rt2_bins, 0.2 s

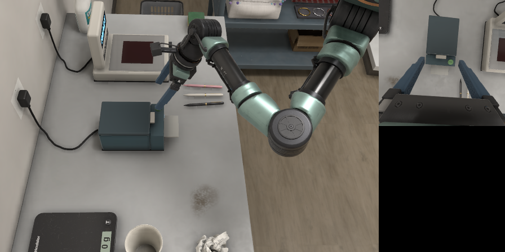R 343 -316 211, 30 -30 -90, -71 -71 0, 80. Camera 792 158 1008, -44 -35 -83, -68 73 5

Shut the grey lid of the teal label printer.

0 127 129 132 129 129 128 0
